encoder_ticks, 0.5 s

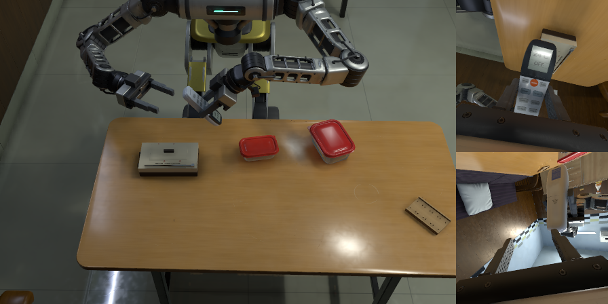R joints -3 54 2 124 126 -40 -60, 407 -166 767, 44 90 0, -90 44 1, 68. L joints 79 31 -75 113 92 -60 -10, 381 -53 720, 1 -67 -74, 100 2 -1, 46. Torso joints 108. Base. Camera 1401 80 1755, -63 -4 -77, -5 100 -1
2015,2663,2074,3459,3479,1590,1362,68,2946,2406,1194,3333,3098,1363,1930,46,108,0,0,2048

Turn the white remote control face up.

1683,2785,2571,3654,2992,1386,2082,68,2989,2217,992,3278,2968,1176,2113,36,108,0,0,2048
